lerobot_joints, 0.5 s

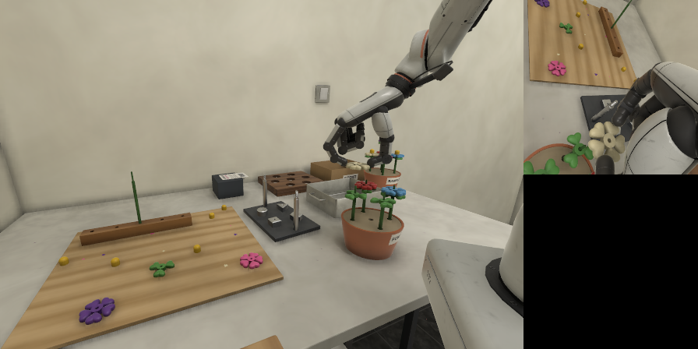R joints 73 0 129 29 65 -128, 299 -326 217, 0 0 -100, 99 15 0, 27, tips 23 33 156, 24 98 156, 9 64 89, -14 61 79, -31 60 72. Torso joints 582. Base. Camera 290 298 365, 37 -89 -27, -92 -38 -1
{"j1.pos": 73.2, "j2.pos": -0.1, "j3.pos": 129.0, "j4.pos": 28.8, "j5.pos": 64.5, "j6.pos": -127.9, "grip.pos": 20, "thumb_x.pos": 22.9, "thumb_y.pos": 32.6, "thumb_z.pos": 156.0, "index_x.pos": 23.6, "index_y.pos": 98.2, "index_z.pos": 156.2, "middle_x.pos": 9.1, "middle_y.pos": 64.0, "middle_z.pos": 88.8, "ring_x.pos": -14.3, "ring_y.pos": 61.0, "ring_z.pos": 79.3, "little_x.pos": -31.3, "little_y.pos": 59.9, "little_z.pos": 72.1, "t1.pos": 582.0, "forward.pos": 0.0, "left.pos": 0.0, "turn_left.pos": 0.0}

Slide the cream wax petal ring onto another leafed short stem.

{"j1.pos": 73.0, "j2.pos": 0.0, "j3.pos": 130.6, "j4.pos": 30.3, "j5.pos": 62.7, "j6.pos": -128.3, "grip.pos": 9, "thumb_x.pos": 22.7, "thumb_y.pos": 39.9, "thumb_z.pos": 154.1, "index_x.pos": 24.8, "index_y.pos": 90.8, "index_z.pos": 153.5, "middle_x.pos": 9.1, "middle_y.pos": 63.2, "middle_z.pos": 89.4, "ring_x.pos": -14.4, "ring_y.pos": 61.3, "ring_z.pos": 78.9, "little_x.pos": -30.8, "little_y.pos": 59.8, "little_z.pos": 72.2, "t1.pos": 582.0, "forward.pos": -0.2, "left.pos": 0.1, "turn_left.pos": 0.0}
